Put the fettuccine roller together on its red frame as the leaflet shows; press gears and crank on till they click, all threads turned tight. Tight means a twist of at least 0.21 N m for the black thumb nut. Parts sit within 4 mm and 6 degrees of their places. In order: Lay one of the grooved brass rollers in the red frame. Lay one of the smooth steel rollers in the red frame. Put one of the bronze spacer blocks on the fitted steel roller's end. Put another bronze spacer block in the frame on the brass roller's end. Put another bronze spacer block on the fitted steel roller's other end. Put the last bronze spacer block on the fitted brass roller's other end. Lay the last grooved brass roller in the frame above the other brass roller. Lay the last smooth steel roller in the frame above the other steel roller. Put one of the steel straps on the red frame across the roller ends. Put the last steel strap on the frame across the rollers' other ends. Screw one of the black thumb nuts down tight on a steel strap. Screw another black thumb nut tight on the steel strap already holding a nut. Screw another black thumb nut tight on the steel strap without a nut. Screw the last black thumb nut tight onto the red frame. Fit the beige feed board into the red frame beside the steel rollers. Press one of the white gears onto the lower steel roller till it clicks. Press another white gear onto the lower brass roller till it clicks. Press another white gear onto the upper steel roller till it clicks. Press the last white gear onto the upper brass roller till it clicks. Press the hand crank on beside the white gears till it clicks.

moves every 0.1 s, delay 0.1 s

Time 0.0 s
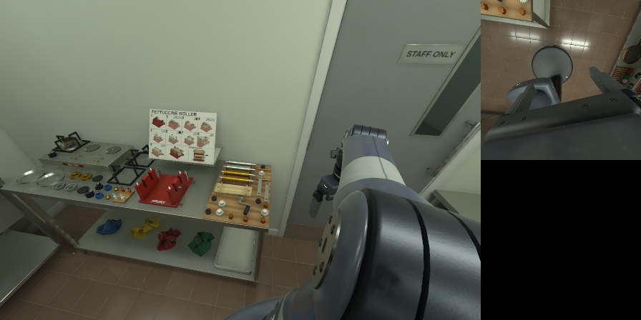C536 R565607332500600501597500525110e524530260

hold
B502502498
B508508491
B516517483
B523525475
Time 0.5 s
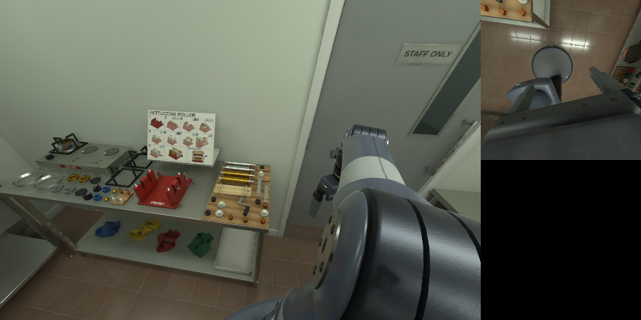C536 R564607332500600501597500525110e523530260

B530532468
B536537461
B541541456
B544544453
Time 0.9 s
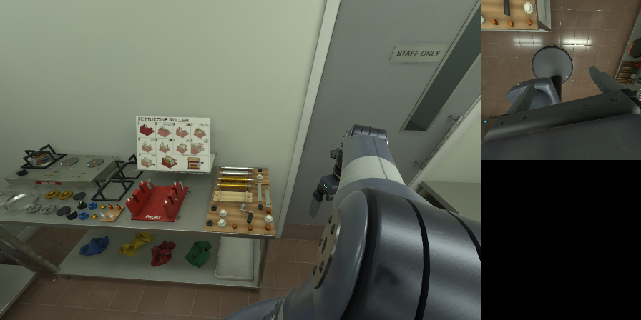C536 R565607332500600501597500525110e524530260

B546546451
B547547450
B545545451
B542542454
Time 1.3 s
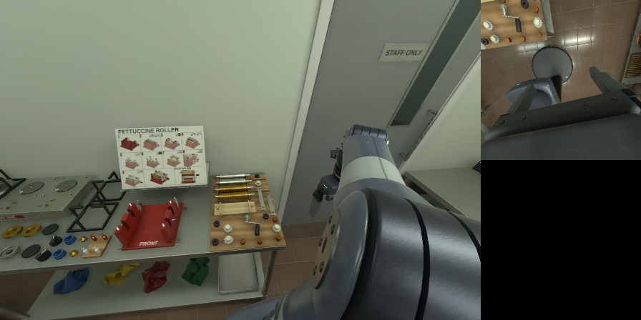C536 R565607332500600501597500525110e524530260

B539539458
B534535464
B527528471
B519520479
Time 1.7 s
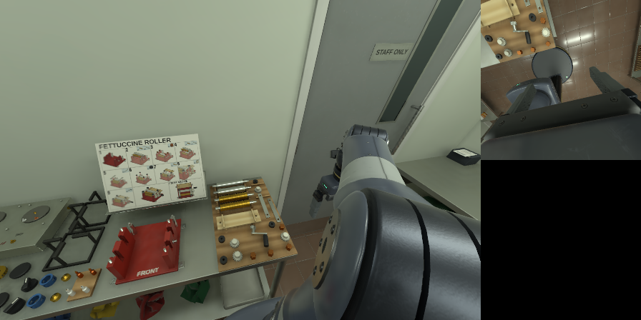C536 R565607332500600501597500525110e525530259

B511512487
hold
hold
hold
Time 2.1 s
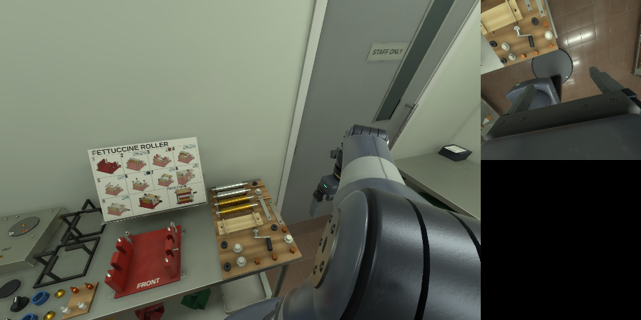C536 R565607332500600501597500525110e524530260

hold
hold
R495503504500497500500
R488507509500494500500
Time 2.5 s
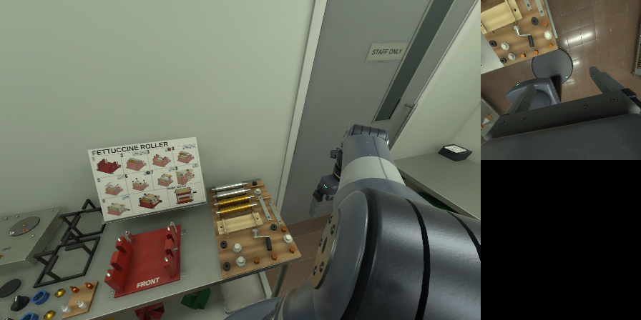C536 R564607333500600501596500527110e524530260

R479511515500490500500
R472516519500485500500
R464522523500480500500
R459526525500478500460
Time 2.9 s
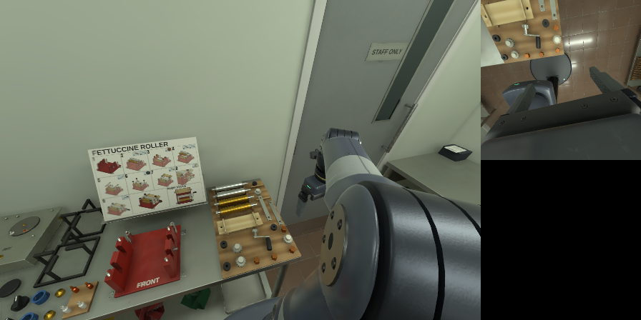C536 R552614341500600501588499547110e527530264

R457529527500477501460
R457530527501476501460
R458531528501476501460
R458531529500476501460
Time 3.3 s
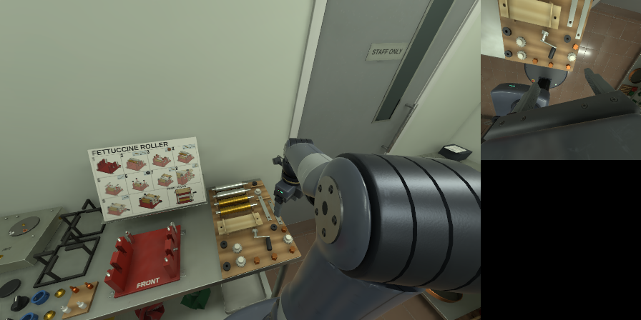C536 R533627352500600501567500575082e528531276

R460531531500476501462
R461532532501475500500
R462532533501476500500
R462532534501476501500
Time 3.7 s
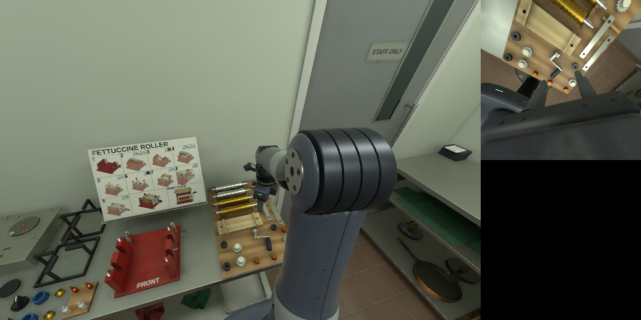C536 R515641366500600500535500594046e524535296

R465532535500476501500
R466533535500476501500
R467534535501476501500
R470533533501477501500
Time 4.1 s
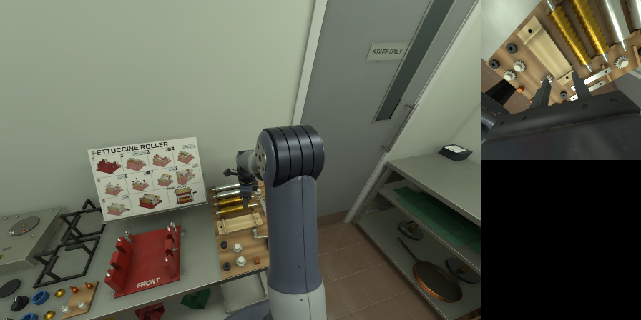C536 R500655380500600500500500600044e516545315

R475532528501480500500
R482528521501484500500
R490522512501489501500
R496516505500494501500
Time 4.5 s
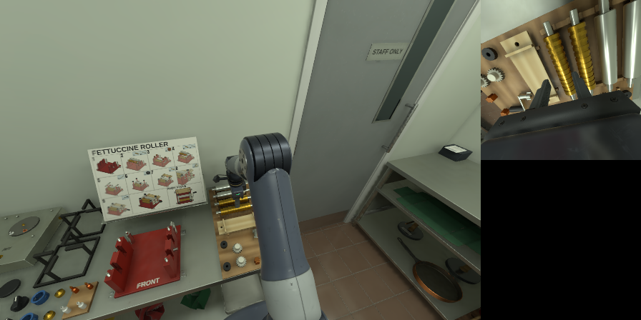C536 R491668390500600500476499597044e511555327

R500508501
hold
hold
hold
hold
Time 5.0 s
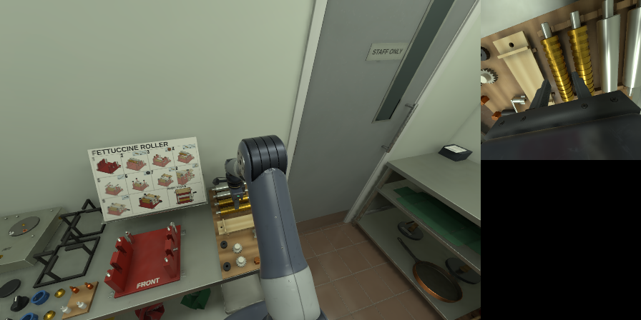C536 R491670390499600500474500597044e510557328

hold
R501499499
R502498498
hold
R501499499
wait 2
R500507499
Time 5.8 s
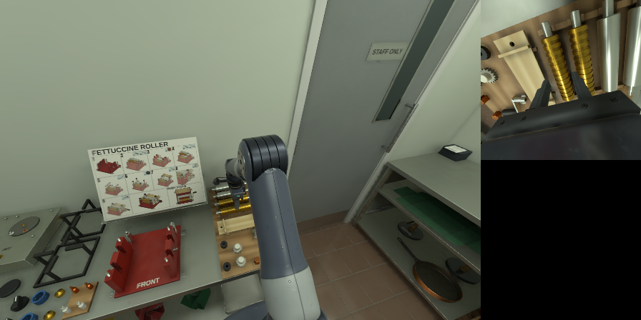C536 R491670390499600500474500597044e510556328

R500515499
R500518499
R501517499501500500500
R501516499
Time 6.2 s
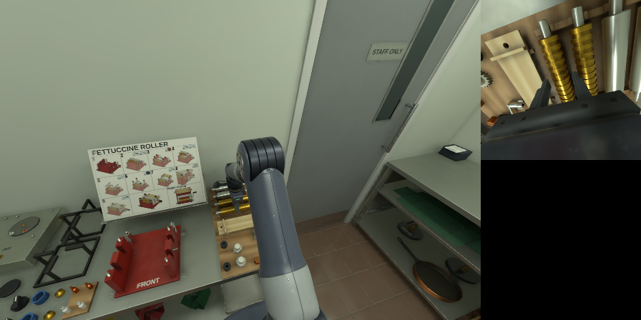C536 R491677390499600501474499597044e509560331

R501513499500500500482
R500507499
hold
hold
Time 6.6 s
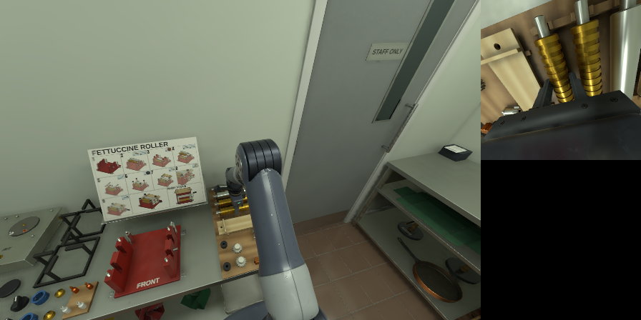C536 R491681390499600500474500597035e509562333

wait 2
R501500500
hold
R501499500
R500492500
R500484499
R497477494
R492474487
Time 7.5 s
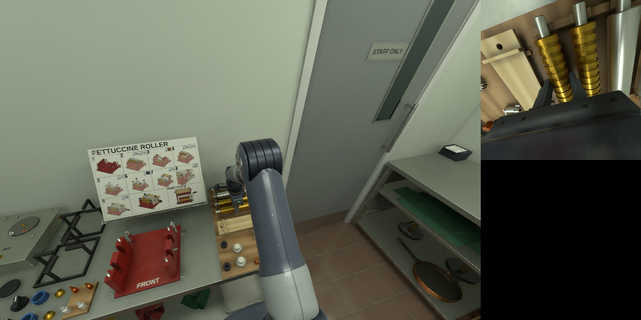C536 R491677389499600500474499597035e509559330

R483474478
R476475469
R470475461
R465475457
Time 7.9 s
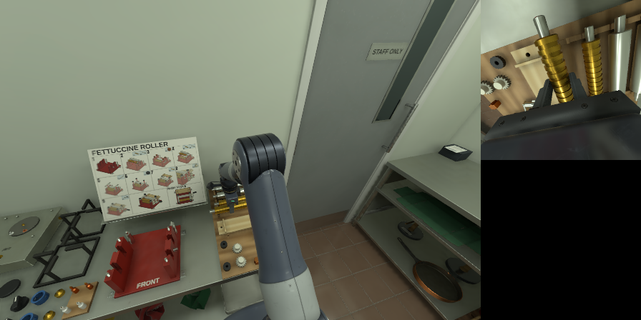C536 R483667379499600501474499597035e506550319

R462477455
R461479456
R460479457
R459480458
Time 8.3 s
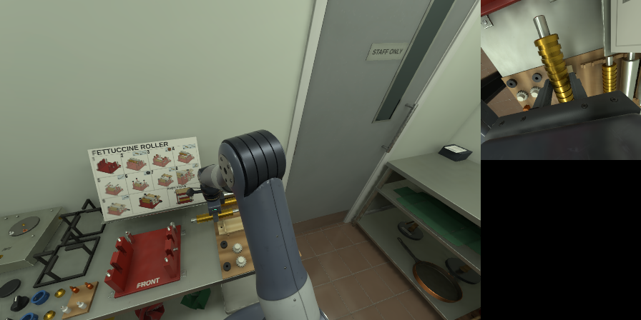C536 R466658360499600501474499597035e501543305

R457481458
R455482460
R454483463
R453485464
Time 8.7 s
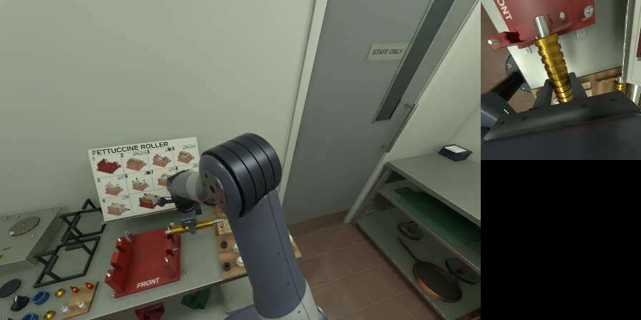C536 R447651342500600500474500597035e496541295

R450487465
R449489467
R453493471
R458498476
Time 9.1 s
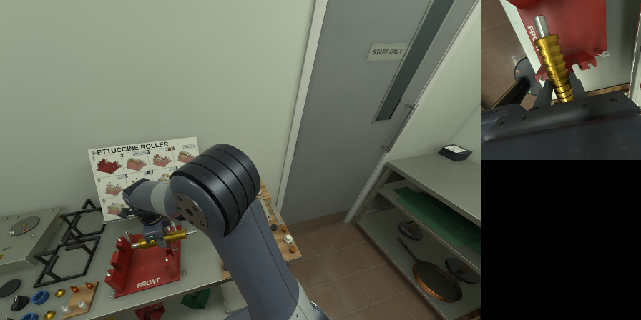C536 R425646327500600500474500597035e487543290

R467505482
R477511487
R488513493
R495512498
